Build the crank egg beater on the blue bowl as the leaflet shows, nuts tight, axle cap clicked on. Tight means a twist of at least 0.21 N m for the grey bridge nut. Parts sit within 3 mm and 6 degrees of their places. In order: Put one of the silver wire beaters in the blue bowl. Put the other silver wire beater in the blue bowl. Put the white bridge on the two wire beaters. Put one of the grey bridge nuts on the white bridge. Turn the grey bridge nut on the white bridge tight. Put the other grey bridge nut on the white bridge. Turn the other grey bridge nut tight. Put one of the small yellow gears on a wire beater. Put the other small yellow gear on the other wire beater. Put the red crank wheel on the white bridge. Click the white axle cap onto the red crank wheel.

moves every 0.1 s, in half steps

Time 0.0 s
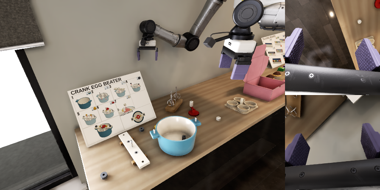C526 R502559486490599491401491509094e575545522 L571552378489599507507494600094e648516338

hold
R505498495498500500500
R516494486496500499500
R536486466492500499500
R555476445486500498500
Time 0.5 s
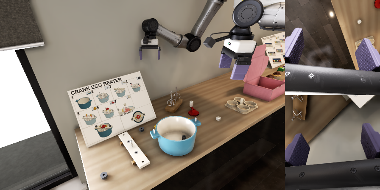C526 R507557481490599487401491509094e577546520 L571552378489599507507494600094e648516338

R572470427481500497500e530516482
R581466419479498497500e518508510
R585464417477498497500e506502529
R590462414477498495500e507504517
R592464412477498495500e521512481
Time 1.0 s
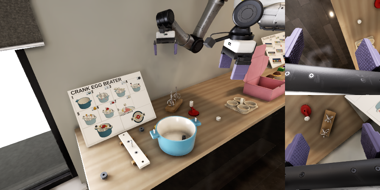C526 R529547459493595468401495509094e582549521 L571552378489599507507494600094e648516338

R590462412475498496500e537518452
R585464417477500495500e542518443
R576468426479500497500e539516446
R558474441484498498500e530512457
R541482460490498497500e520506471
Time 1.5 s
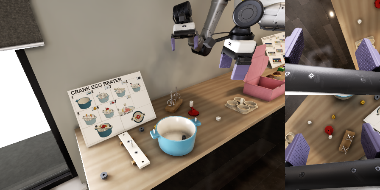C526 R548539440495587452400499509094e591553508 L571552378490599507507494600094e648516338

R521490479494500499500
hold
hold
hold
hold
B503500494
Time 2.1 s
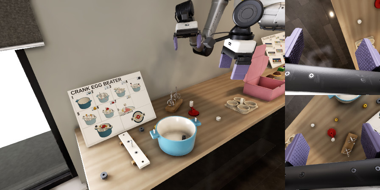C526 R550538438495586450400500509094e593554506 L571552378489599507507494600094e648516338

B509500480
B518500462
B525501447
B529502439
B529502440
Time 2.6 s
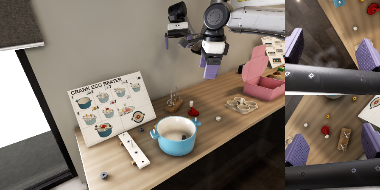C526 R539538450488586451403500523094e591554511 L551552387490599508521494597094e621516336

B525503449
B517504463
B508502481
hold
hold
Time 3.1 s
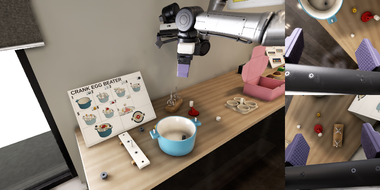C526 R531538459483586453406500534094e590554514 L536552395492599509532494594094e600516337

hold
hold
hold
hold
R495494493 L500508512500502502460
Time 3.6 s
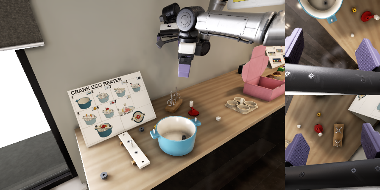C526 R531538459483587453406500534094e590554514 L536552395492599509532494594094e600516337

R487484484 L498516527501506506460
R475470467 L496532553503512510460
R463460453 L495546574504516514500
R453448440 L496558594505520518460
R448440435 L495562604507522519460
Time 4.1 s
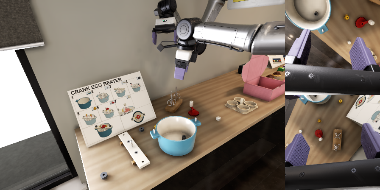C526 R523530450483587453406500534094e579548504 L535561410483598513543495590067e598522344

R452442436 L496566610507524519465
R458452446 L494566610509524521500
R472466462 L496566610511522521500
R482478476 L496566610511522519500
R493490491 L496566612511524519500
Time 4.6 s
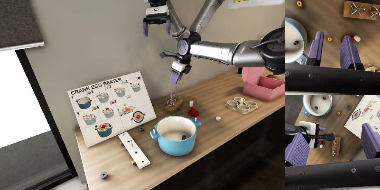C526 R514519437483587453406500534094e567539492 L534579439471592526562497578032e596533362

Re495496505 L496564610511524519500
R500500500 L496560600511520517500
L497552587510518515500
L497536561510514511500
L500524538507508505500
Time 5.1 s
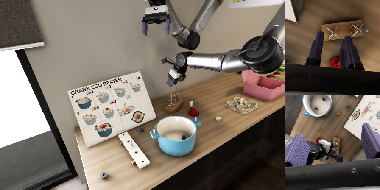C526 R514518437483587453406500534094e566538492 L533593464465585540575500566032e596540379

L498510516502504502500
hold
hold
hold
L500512502
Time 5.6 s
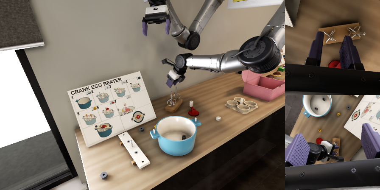C526 R514518437483587453406500534094e566538493 L533594466465584542576500564032e596540381

L499528506500498500500
L496550513
L494562515500496500500
L494558513
L497546507
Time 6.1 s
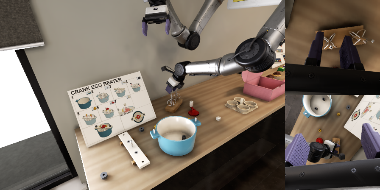C526 R514518437483587453406500534094e566538493 L532607469464584541575500566032e597542389

L496534503500500502500
L500524500
L500514500
hold
R500500500
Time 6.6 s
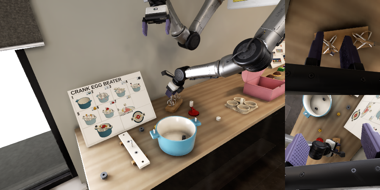C526 R513518437483587453406500534094e566538493 L531612469464584541575500566032e597543393

L500498500500500500468
hold
hold
hold
hold
hold
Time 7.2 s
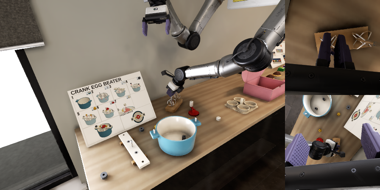C526 R514518437483587453406500534094e566538493 L531612469464584541575500566008e597543392

hold
hold
hold
hold
L500488500
L500472498
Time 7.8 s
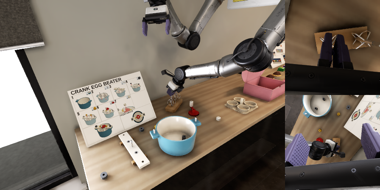C526 R514518437483587453406500534094e566538493 L532611469464584541575500566007e597543392

L499460494
L496454486
L490450459500498500500
L482448430
L476450404500498500500
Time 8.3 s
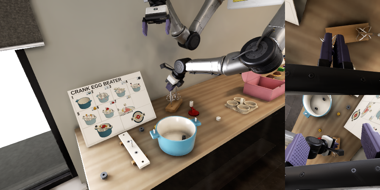C526 R514518437483586453406500534094e566538493 L529598458463584540574500567007e597540380

L472454395500498500500e495466410
L472456391500496500500e497462410
L471458387
L471458387500498498500
L471458387502496500500
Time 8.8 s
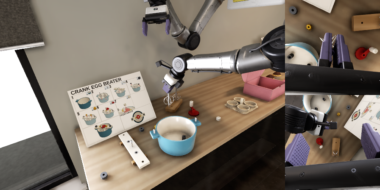C526 R514518437483586453406500534094e566538493 L521586429462584539572500569007e596531357

L472458389
L474460389500496500500
L469460387
L472468389500498500500
L476486403500498500500
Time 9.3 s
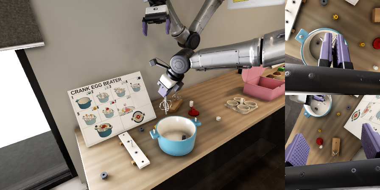C526 R514518437483586453406500534094e566538493 L514576399461583539570500571007e599520341

L480504420500496500500
L489520451
L495524479
L499518496
hold
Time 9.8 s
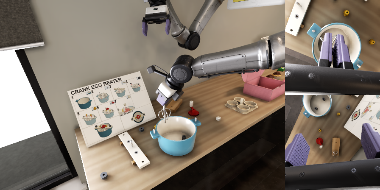C526 R514518437483587453406500534094e566538493 L511580390460583538569500572007e601519339

hold
hold
L504510499
L508526497
L508548497
L506566499
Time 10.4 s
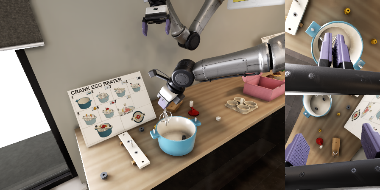C526 R514518437483587453406500534094e566538492 L512586390460583538569500572007e601521340

L506578499
L504580499498498500500
L502566500
L500548502
L500534498500500500500
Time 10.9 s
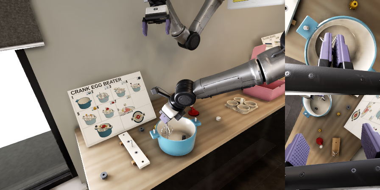C526 R514518437483587453406500534094e566538492 L513604390460584538569500572007e600528349

L500530498
L498528500
L500528500
L500520500
L500514500
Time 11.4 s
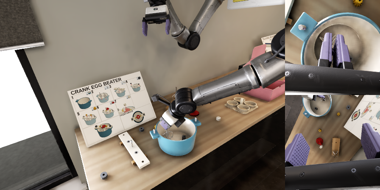C526 R514518437483587453406500534094e566538492 L513611390460584538569500572007e599531354

hold
hold
hold
L502502500500500500519
hold
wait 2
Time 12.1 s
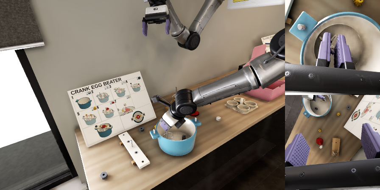C526 R514518437483587453406500534094e566538493 L513612390460584538569500572015e599531354

L500500500
hold
hold
hold
hold
hold
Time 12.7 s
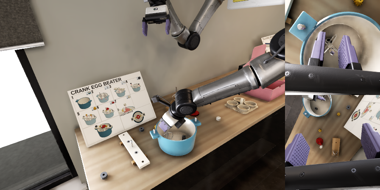C526 R514518437483587453406500534094e566538492 L513612390460584538569500572026e599531354

L500486500
L500472500500500500506
L500456500
L501446504500502500500
L505440521500504500500
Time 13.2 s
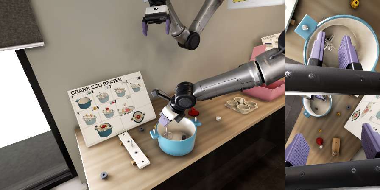C526 R514518437483587453406500534094e566538492 L513603390460584538569500572032e601528349

L515444544500508500500
L526458579500510500500
L533474602500510498500
L539490616500512498500
L539500618500512500500
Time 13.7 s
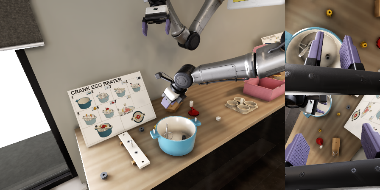C526 R514518437483587453406500534094e566538493 L520594411464584540575501566032e601528349

L539506618502512500500
L540506620502512500500e487524550
L539506618500512500500
L539506616500510500500
L539508618500510498500
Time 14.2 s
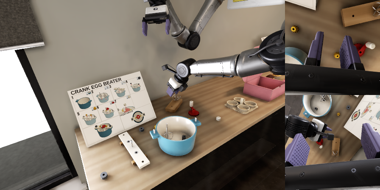C526 R513518437483587453406500534094e566538493 L531595442468584544582500558032e598535363

L539508618500512498500
L539506616498512500500
L539506614500512500500
L536506606500510500500
L530506593500508500500
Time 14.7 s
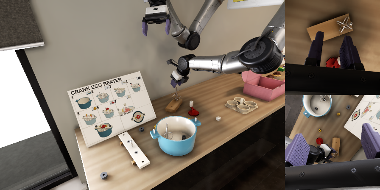C526 R514518437483587453406500534094e566538493 L542597472474584547587500549032e596541383

L522502566500506500500
L516502540500504500500
L507502517
hold
hold
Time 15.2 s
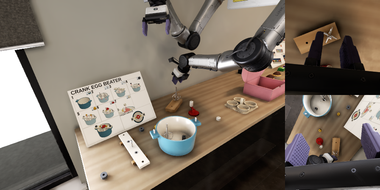C526 R514518437483587453406500534094e566538493 L545598483475584547589500546032e596542391

hold
L499508504
L495520509500502500500
L492538515
L488548516
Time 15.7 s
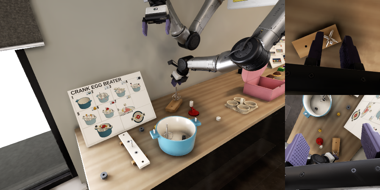C526 R514518437483587453406500534094e566538493 L544604485476584548589500546032e596542395

L494546515
L497538508
L500530502
L500522500
L500512500
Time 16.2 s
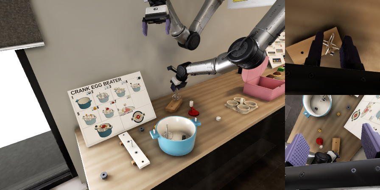C526 R514518437483587453406500534094e566538493 L543612486476584548589500545032e597543401

hold
hold
L500500500500500500468
hold
hold
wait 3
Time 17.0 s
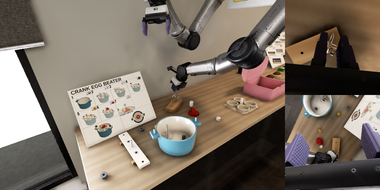C526 R514518437483587453406500534094e566538493 L543612486476584548589500545015e597543401

hold
hold
hold
hold
L500488500
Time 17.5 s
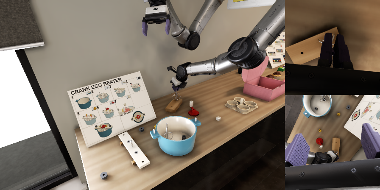C526 R514518437483587453406500534094e566538493 L543612486476584548589500546007e597543401

L500474498
L499460494
L498454488
L495454464
L492456434500498500500
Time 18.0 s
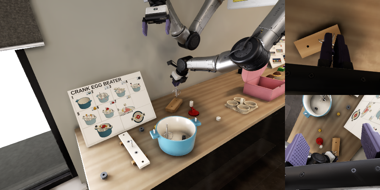C526 R514518437483587453406500534094e566538493 L542601481475584548589500546007e596542394

L490458406e496484406
L491460394500498498500
L490462388500498498500
L490464388500498500500
L489466386500498500500
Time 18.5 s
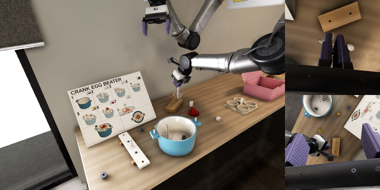C526 R514518437483586453406500534094e566538493 L540591453474585547588500548007e597537368

L490466388500498500500
L490466388500498500500
L489464386500498500500
L489466386
L489466386500498500500
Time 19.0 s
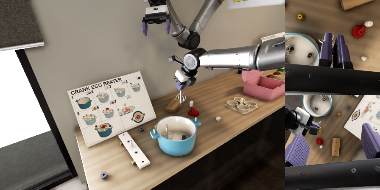C526 R514518437483586453406500534094e566538493 L537581422473585546587500549007e603526345

L489470386e526450429
L490476388500496500500e525452438
L490492402
L493508424
L496522456
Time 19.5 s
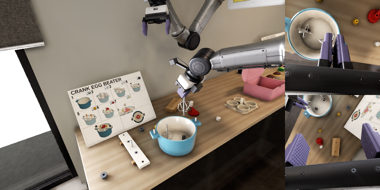C526 R514518437483586453406500534094e566538492 L534579398472584546586500551007e610516330

L497526480
L499518494
hold
hold
hold
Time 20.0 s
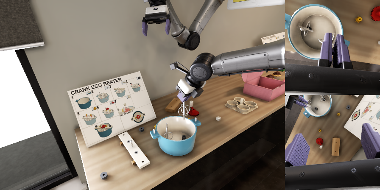C526 R514518437483587453406500534094e566538492 L534582396472584546586500551007e610517331

L500512500
L500526500
L500548502
L500564502
L502576500
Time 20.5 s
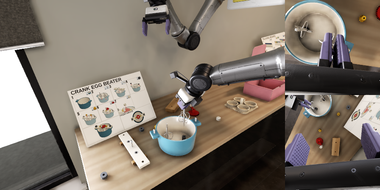C526 R514518437483587453406500534094e566538492 L534593396473584546586500551007e610521334

L502574500500498500500
L500562500
L500544500
L500532498
L500526498
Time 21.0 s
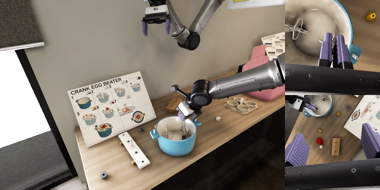C526 R514518437483587453406500534094e566538492 L534607396472585546586500552007e609527340

L500526500
L500528500
L500522500
L500512500
L500504500
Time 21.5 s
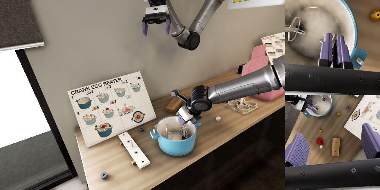C526 R514518437483587453406500534094e566538492 L534612396472584546586500552007e609530344

L500502500
hold
hold
L500500500500500500519
hold
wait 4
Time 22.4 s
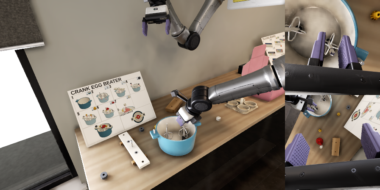C526 R514518437483587453406500534094e566538492 L534612396472584546586500552026e609530344

hold
hold
L500488500
L500474500500500500540
L500460498500498500540
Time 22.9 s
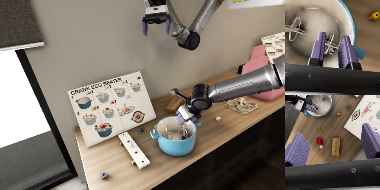C526 R514518437483587453406500534094e566538492 L534609396472584546586500552026e609529342

L500452498500492500540
L498450498498474498540
L495454497497454496540
L495458497497444496533
L497460496497444496500
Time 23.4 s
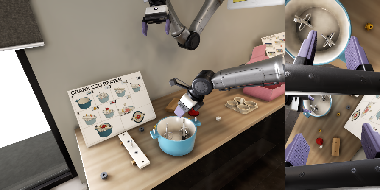C526 R514518437483586453406500534094e566538492 L533597395462586535567500574057e614527337

L497468496498456498500
L498480498500472498500
L500492500500486498500
L500496500
hold
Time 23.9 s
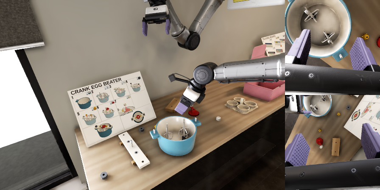C526 R514518437483587453406500534094e566538492 L533592395457587524548500587072e617529338

hold
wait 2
B504501499
B513503496
B523506492
B532509488
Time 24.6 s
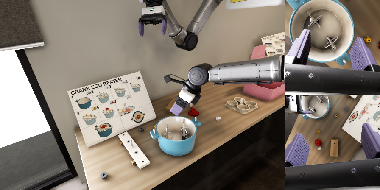C526 R507518436482587453407500536094e562538491 L526592394457587525550500587072e611529336

B540511485
B548513482
B554516480
B559519478
B562521477
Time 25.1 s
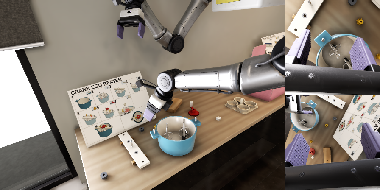C526 R481518431479586454409500542094e541538483 L497592388459587528556500583072e580529325

B565522476
B566524475
B566526475
R500500498500500498500 B564526476
R500500500 B561526477
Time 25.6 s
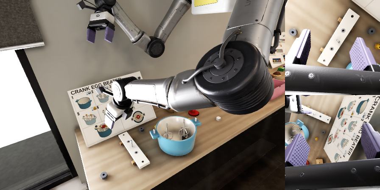C526 R448518426475587456413500550094e512538472 L460592381462587531563500577072e536529311

B556526478
B551524480
B545522482
B538519485
B530516488
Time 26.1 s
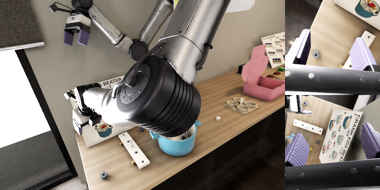C526 R424518422472587458417501556094e490538463 L433592376464587534568500573072e503529301

B522512491
B513507494
hold
hold
hold
